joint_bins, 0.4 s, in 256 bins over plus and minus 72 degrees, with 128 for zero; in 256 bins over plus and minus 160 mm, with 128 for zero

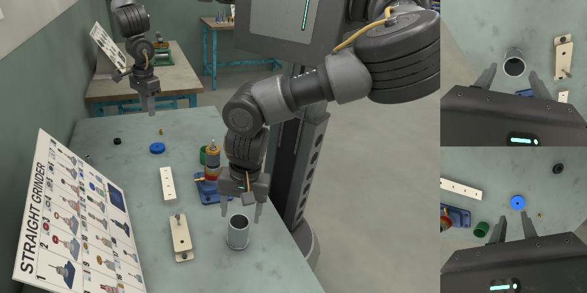R joints 96 44 -118 122 -67 -9 -15, 422 -298 182, 0 0 -100, 0 -100 0, 31. L joints 85 23 -117 95 -62 -7 11, 504 189 104, 0 0 -100, 50 -86 1, 68. Torso joints 860. Base. Camera 879 464 607, -61 -56 -55, -69 73 2

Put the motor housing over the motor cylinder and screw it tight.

128 128 128 128 128 128 128 71 122 126 126 120 133 126 123 158 128 128 128 128
